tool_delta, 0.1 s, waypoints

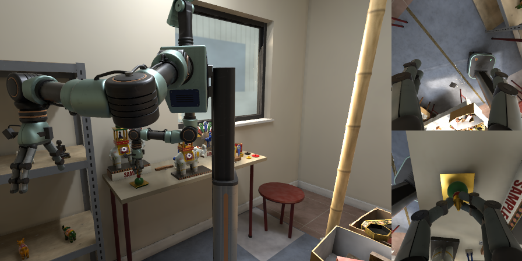R -358 465 1247, 0 100 0, -68 0 73, 9, tips 0 -13 145, 12 12 146, -12 13 147. L -422 212 558, -1 100 1, 7 -1 100, 126, tips 0 75 145, 12 -74 147, -12 -74 147. Base. Camera 550, 0 17 98, 100 2 0

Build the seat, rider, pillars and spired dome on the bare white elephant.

R501500502500500562491t500514494i500491497m500487495 L500501500501499500500 B500500500
